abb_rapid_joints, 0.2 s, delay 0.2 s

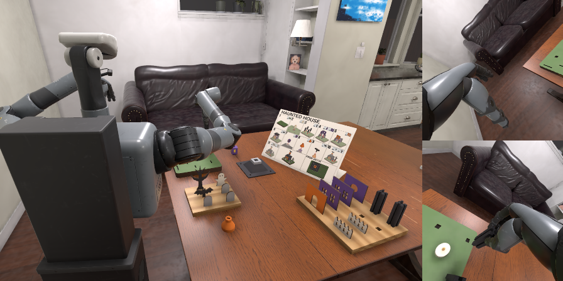R joints 57 48 -33 69 56 -67 14, 765 -318 195, 4 0 -100, 99 14 4, 19, tips 17 29 123, 25 65 125, 6 65 124, -14 43 56. L joints 69 63 -35 116 67 -98 58, 583 167 371, 0 0 -100, -100 0 0, 96, tips 17 13 122, 29 -106 123, 6 -107 125, -18 -107 121. Torso joints 587. Base. Camera -544 -260 673, 91 -6 -42, -6 -100 1
T_ROB_R: MoveAbsJ [57.4,48.4,-32.9,69.1,55.9,-67.0,13.5], vmax, fine, tool0;
T_ROB_R: g_MoveTo 19.0;
T_ROB_R: Set_thumb [16.5,29.3,123.2];
T_ROB_R: Set_index [25.1,64.8,124.5];
T_ROB_R: Set_middle [5.6,64.8,124.2];
T_ROB_R: Set_ring [-13.5,42.6,56.3];
T_ROB_L: MoveAbsJ [69.3,63.5,-35.2,115.5,67.5,-98.4,57.7], vmax, fine, tool0;
T_ROB_L: g_MoveTo 96.0;
T_ROB_L: Set_thumb [16.9,12.7,122.0];
T_ROB_L: Set_index [29.1,-106.0,123.5];
T_ROB_L: Set_middle [5.6,-106.9,124.6];
T_ROB_L: Set_ring [-18.0,-107.0,121.0];
Set_torso [586.7];
Set_base [0.0,0.0,0.0];

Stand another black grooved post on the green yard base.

T_ROB_R: MoveAbsJ [59.6,42.0,-34.9,58.0,58.9,-60.3,2.3], vmax, fine, tool0;
T_ROB_R: g_MoveTo 4.4;
T_ROB_R: Set_thumb [21.8,64.3,107.6];
T_ROB_R: Set_index [23.2,46.4,117.5];
T_ROB_R: Set_middle [5.6,48.5,117.3];
T_ROB_R: Set_ring [-13.4,42.3,56.6];
T_ROB_L: MoveAbsJ [69.3,63.5,-35.2,115.5,67.5,-98.4,57.8], vmax, fine, tool0;
